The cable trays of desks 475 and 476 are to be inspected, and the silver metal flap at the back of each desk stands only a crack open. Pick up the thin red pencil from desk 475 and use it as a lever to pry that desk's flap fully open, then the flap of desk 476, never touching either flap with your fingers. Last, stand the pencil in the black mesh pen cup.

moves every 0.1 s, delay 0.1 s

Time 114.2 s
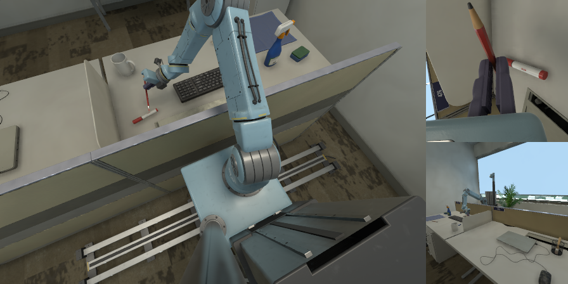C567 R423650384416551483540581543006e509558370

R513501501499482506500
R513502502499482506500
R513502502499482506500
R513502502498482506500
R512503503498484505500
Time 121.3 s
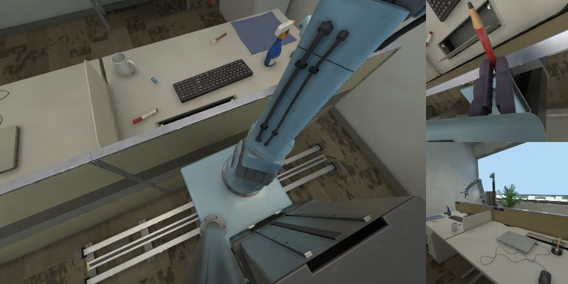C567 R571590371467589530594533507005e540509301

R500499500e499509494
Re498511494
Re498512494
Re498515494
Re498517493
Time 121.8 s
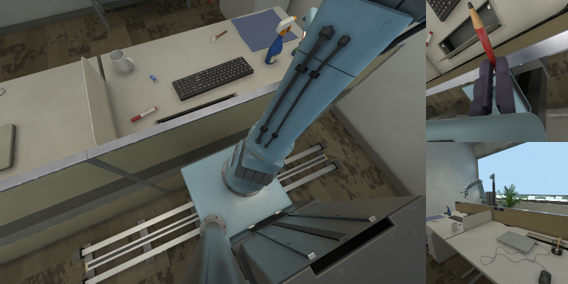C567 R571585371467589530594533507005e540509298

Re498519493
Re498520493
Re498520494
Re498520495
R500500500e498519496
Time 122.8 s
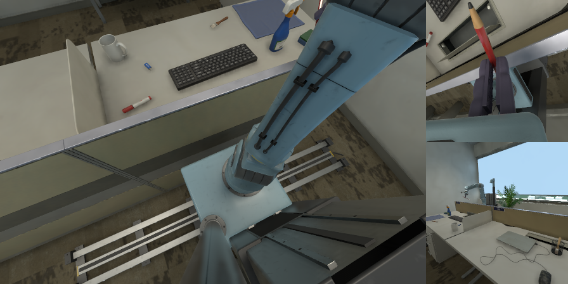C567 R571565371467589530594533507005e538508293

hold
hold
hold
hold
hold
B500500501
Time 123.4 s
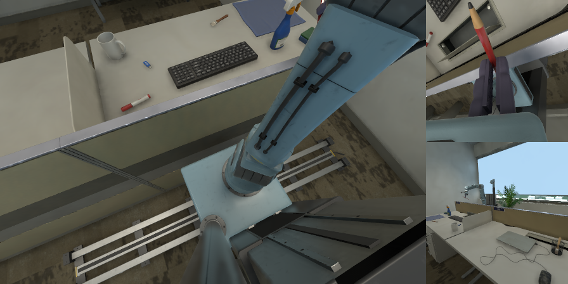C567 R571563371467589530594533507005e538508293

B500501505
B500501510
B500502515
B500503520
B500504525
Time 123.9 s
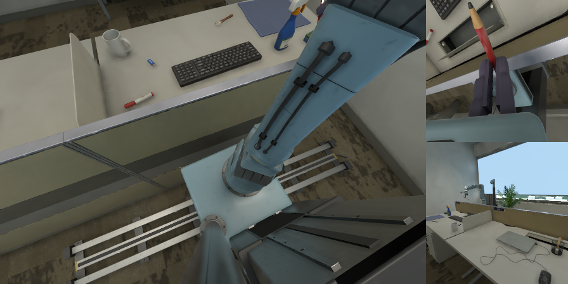C567 R571563371467589530594533507005e538508293

B500505530
B501505534
B501506538
B501507543
B502509547
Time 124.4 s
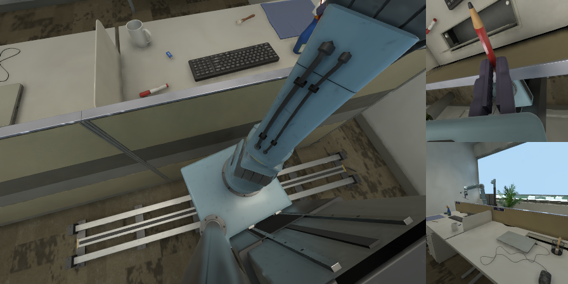C567 R571563371467589530594533507005e538508293

B502510552
B502511555
B503512560
B505513563
B506514566
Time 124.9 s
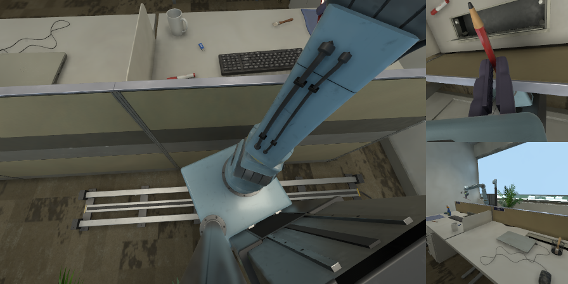C567 R571563371467589530594533507005e539508293

B507515569
B508516571
B510517575
B512517577
B513518579
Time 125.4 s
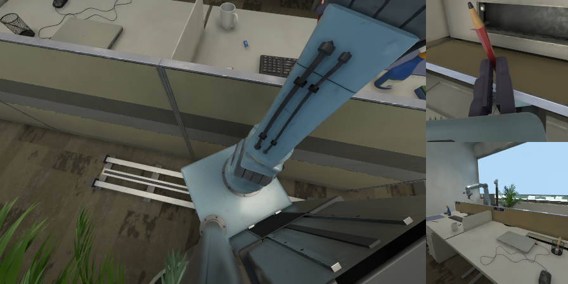C567 R571563371467589530594533507005e539508292

B515518581
B517517582
B518517583
B519516584
B521515586
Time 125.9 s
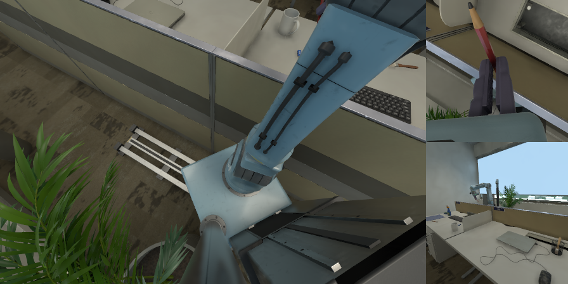C567 R571563371467589530594533507005e540508292

B522514587
B523512586
B524510586
B524509585
B524507584
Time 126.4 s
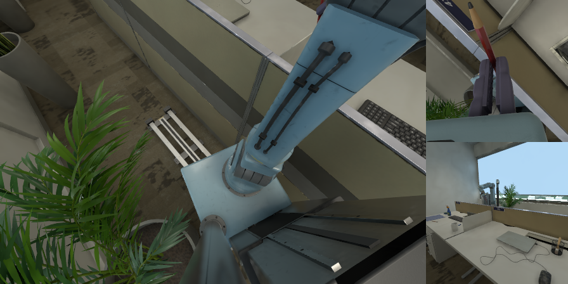C567 R571563371467590530594533507005e539508291

B524505584
B523504582
B523502581
B522500579
B520500577
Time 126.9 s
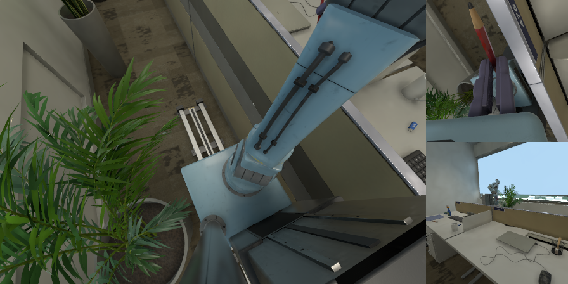C567 R571563371467589530594532507005e539508291

B519499575
B517497572
B516496570
B514496566
B512496562
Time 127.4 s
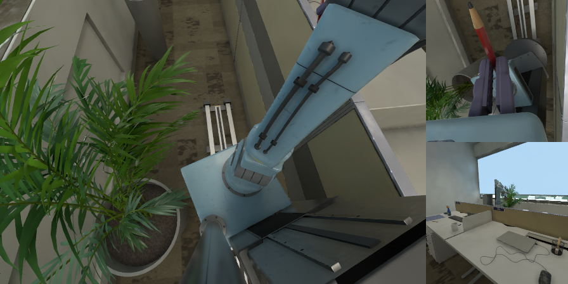C567 R571563371467589530594533507005e538508292

B511496559
B510496555
B508496551
B507496548
B506496544
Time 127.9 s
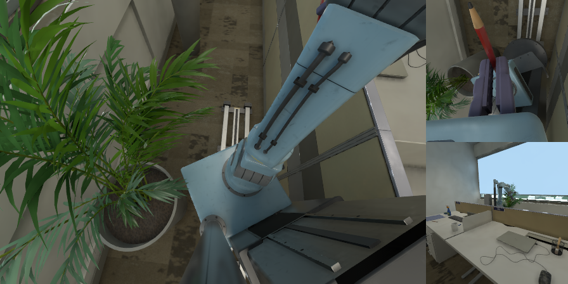C567 R571563371467589530594533507005e538508292

B505497539
B504498534
B503497530
B503497525
B503499520
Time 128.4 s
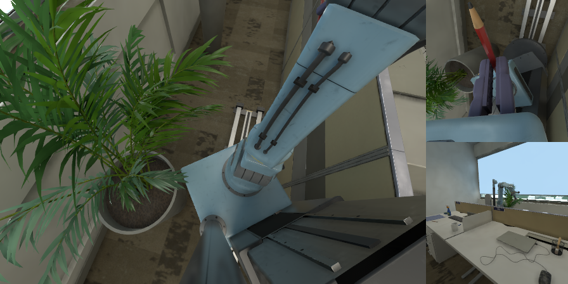C567 R571563371467589530594533507005e538508292

B502499515
B500499511
B500499506
hold
B499501492
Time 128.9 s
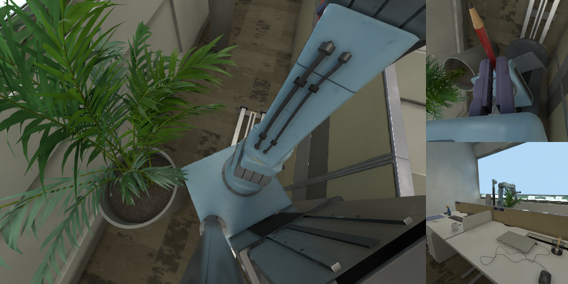C567 R571563371467589530594533507005e538508293

B497503482
B497503484
hold
hold
hold
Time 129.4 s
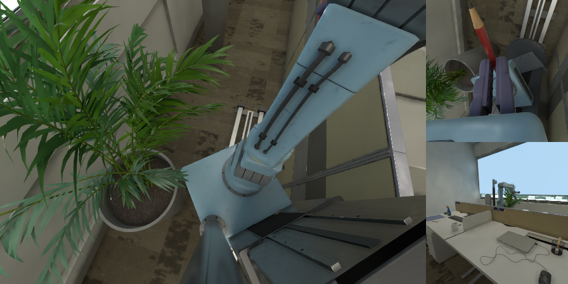C567 R571563371467589530594533507005e538508293

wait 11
B500500499
B500500496
B499501493
B499501492
B499500493
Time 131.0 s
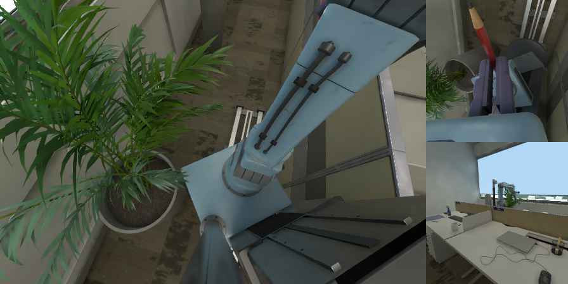C567 R571563371467589530594533507005e538508293

B502498500
B510492495
B519485484
B522483478
B515489484
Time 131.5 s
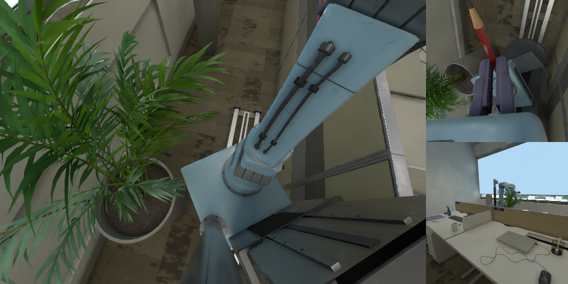C567 R571563371467589530594533507005e537508291

B507495494
B506495500
B514489501
B523483500
B531478500
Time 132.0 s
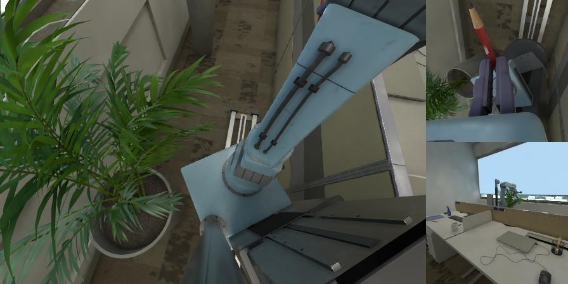C567 R571563371467589530594533507005e538508293

B537473500
B543468500
B548466500
B551463500
B553461499
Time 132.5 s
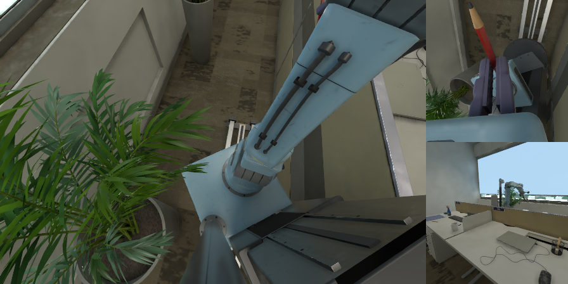C567 R571563371467589530594533507005e537508289

B555461499
B554461500
B554460500
B552462499
B549465499
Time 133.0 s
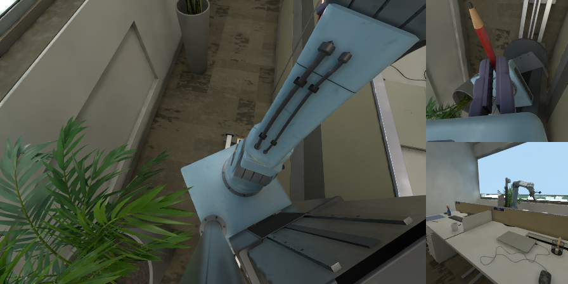C567 R571563371467589530594533507005e537508289

B544468500
B539472500
B533476500
B526481500
B519487500
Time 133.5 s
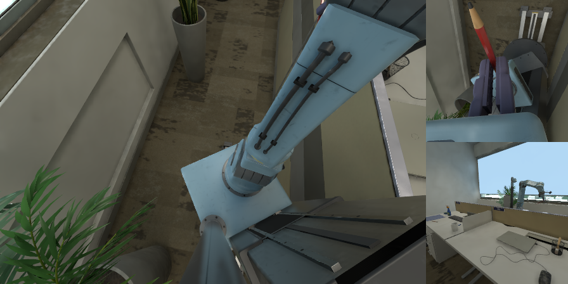C567 R571563371467589530594533507005e537508291

B511492500
B504497499
B502498493
B505496483
B510494472
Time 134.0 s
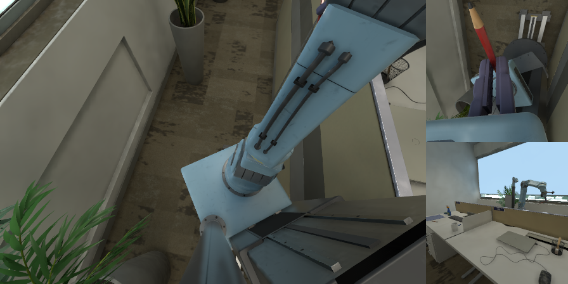C567 R571562371467589530594533507005e538508293

B514491462
B517488453
B520487444
B524487436
B527487431
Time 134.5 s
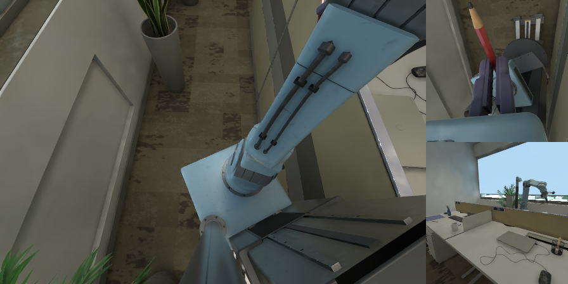C567 R571563371467589530594533507005e537508291

B530487426
B532488423
B534489422
B534492422
B534494422
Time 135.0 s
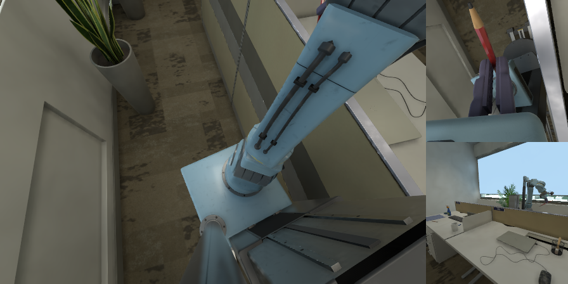C567 R571563371467589530594533507005e538508291

B533496424
B531498430
B528500436
B524502443
B521502450
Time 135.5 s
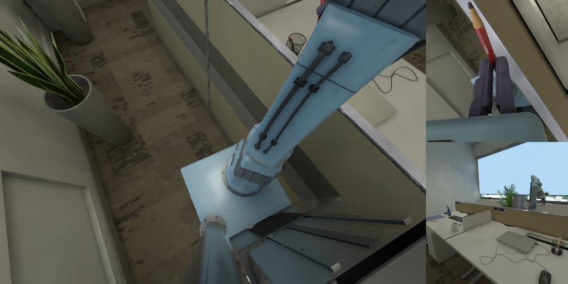C567 R571563371467589530594533507005e538508291

B517502458
B513502467
B509502478
B504501489
hold
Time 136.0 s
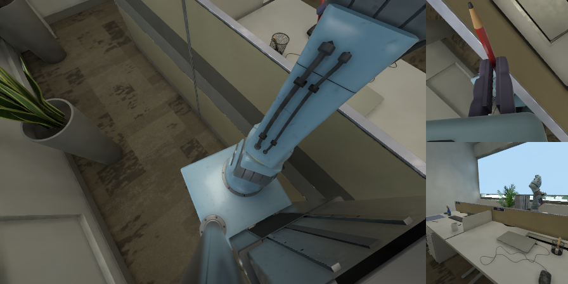C567 R571563371467589530594533507005e538508292

hold
hold
hold
hold
hold
R500501500e500496501
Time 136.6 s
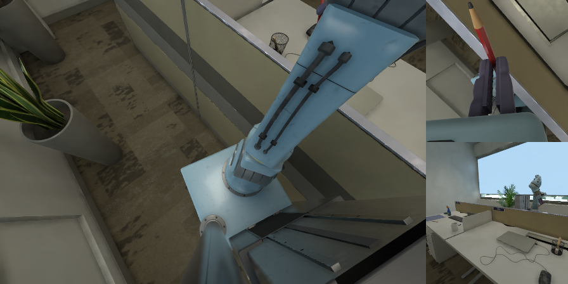C567 R571563371467589530594533507005e538508293

Re500492501
Re501489502
Re501486502
Re501483503
Re501481504
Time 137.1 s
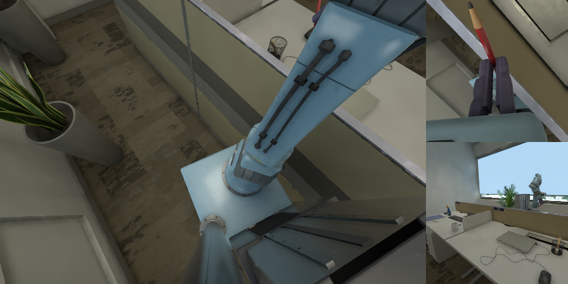C567 R571568371467589530594533507005e538509293

Re502481504
Re502481504
Re502481505
Re502482505
R499500500e502484505
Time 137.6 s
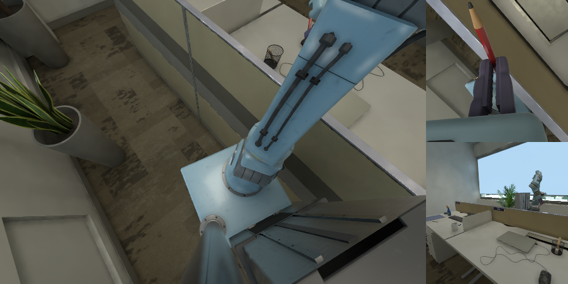C567 R571579371467589530594533507005e539509296

Re501486505
R500499500e501489504
Re501492502
hold
hold
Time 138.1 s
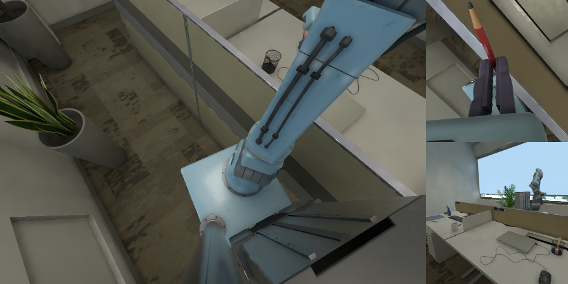C567 R571586371467589530594533507005e540509298

hold
hold
R504508507501500503500
R508517515502501506500
R513526523503502509500
R515531527505502510500
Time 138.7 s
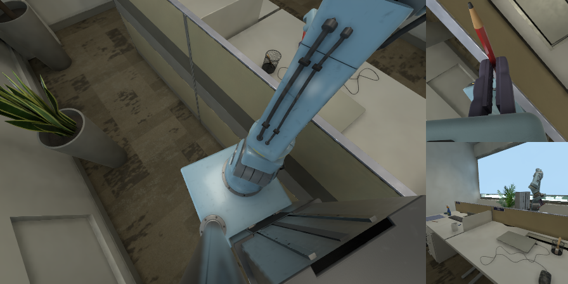C567 R573589375463588531593537507005e542510304

R517535530505502511500
R517536531505502512500
R517536531505501513500
R518536532505501513500
R518535531504502512500
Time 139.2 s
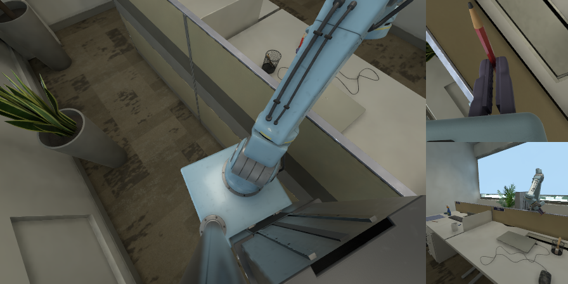C567 R582608391446575539583555508005e559521328

R517535531504502512500
R517535531505501512500
R518535531504501512500
R518535530504501513500
R518536531504501513500
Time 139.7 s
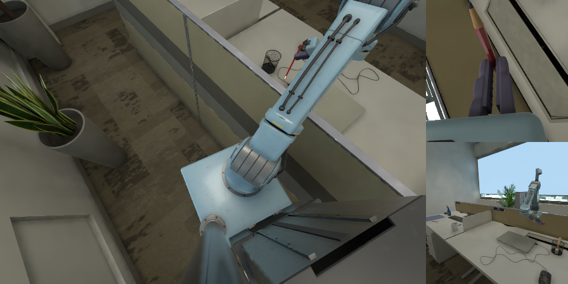C567 R591627408432557545568572511005e580544345

R517534530504501512500
R516531528503501511500
R513525522503500509500
R509518515502500506500
R504508508
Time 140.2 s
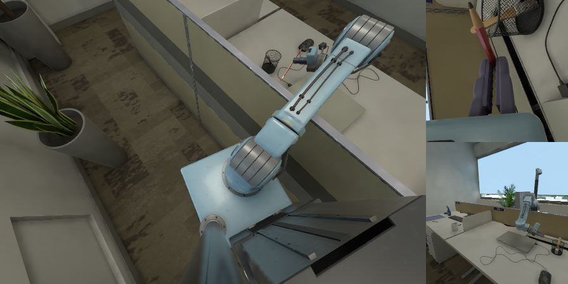C567 R600645423421538549551585516005e597573353

R501502503500501501500
hold
R500500500500500500500
R500500499
R499504497504499498500
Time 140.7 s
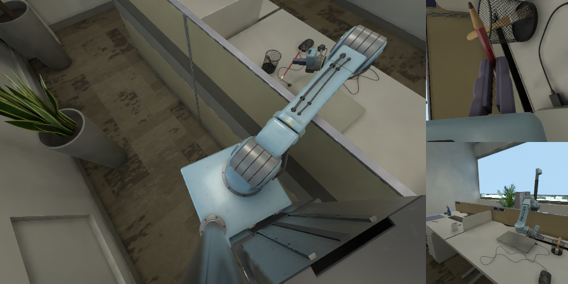C567 R601647425421535549548586516005e599577354

R499509494507499497500
R497514489509498497500
R494516486510498496500
R490517484507499497500
R488515483
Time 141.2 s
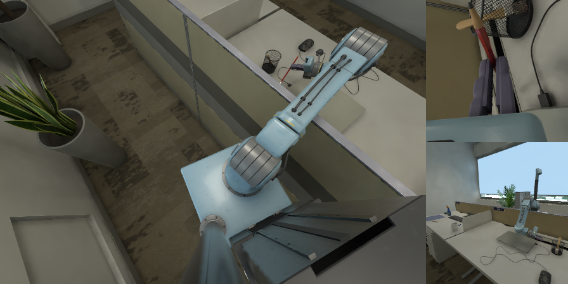C567 R600653421421533552552580528005e600578353

R489507486497500501500
R492498490492501503500
R494492494488502504500
R494490496485503505500
R494492496484503505500
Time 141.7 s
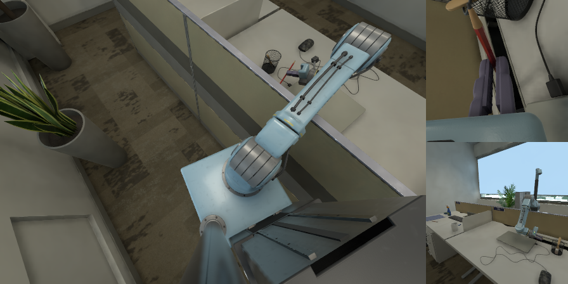C567 R595655414421535551551583521005e598574353

R494496495484504505500
R495498493484506503500
R495499491484508500500
R496501490484509499500
R495502489484508499500
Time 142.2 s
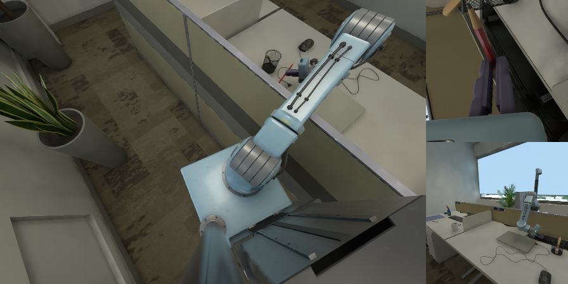C567 R592653411425546547548587491005e592566353

R495503488484508500500
R494504488485508500500
R493505488486507500500
R493505488487505500500
R494504490489504500500
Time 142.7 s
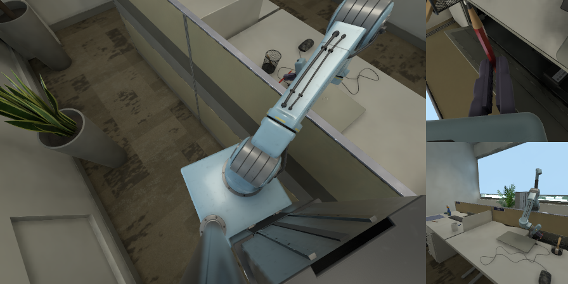C567 R590655405432560543545580460005e585559355

R495503493492503500500
R497501496
hold
hold
hold
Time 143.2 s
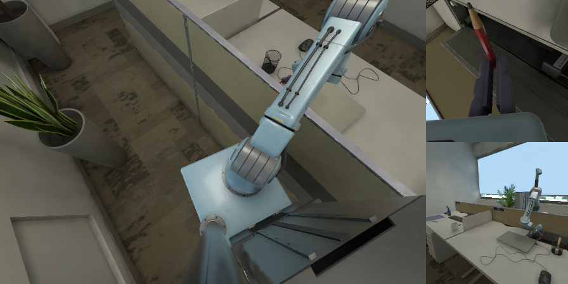C567 R588656402435565539544574449005e582557356

R507495507502499498500
R515490515505499495500
R516485520509498491500
R510481522512498488500
R503478521513498487500
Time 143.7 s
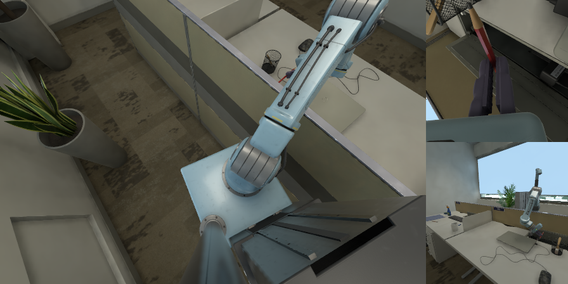C567 R593651408440567544552574458005e581556355

R498478519512497486500
R495479517512497486500
R494479517513498487500
R495479517513498487500
R495478517513497487500
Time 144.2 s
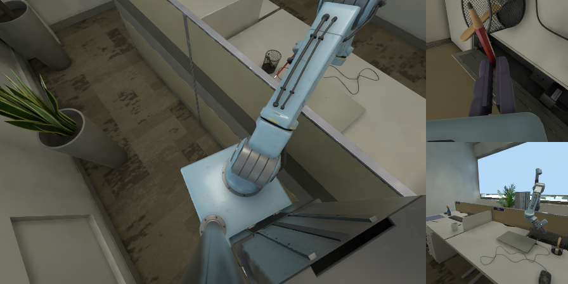C567 R591639419455568558571566478005e572546353

R495478517512497487500
R495478517512498487500
R494479517513498487500
R494478518513498486500
R495477518513497486500
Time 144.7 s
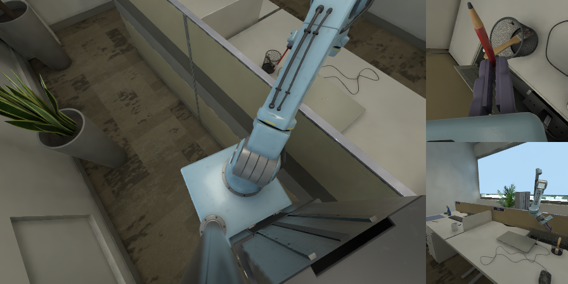C567 R588628428469562572587549496005e564539351

R494477517513497487500
R495478517513498487500
R494478517512498487500
R494478516512497486500
R495481515513497486500
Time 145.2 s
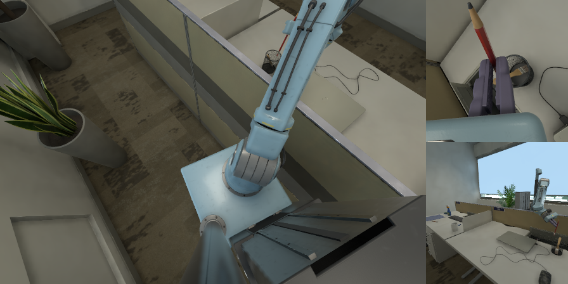C567 R585615437479550584596525509005e557535349

R496493512512498488500
R497507507511498489500
R499515502509498490500
R501518499507499493500
R501512499
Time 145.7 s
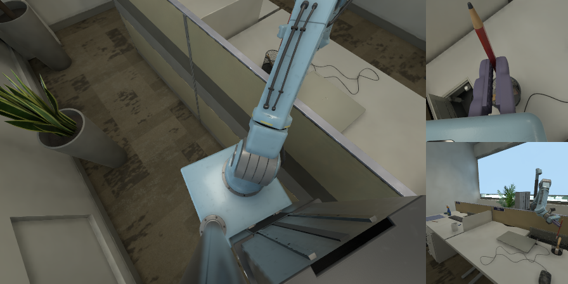C567 R583616442485536592599502516005e555537352

R500504500501499499500
hold
R500500500
R500502499
R499511498
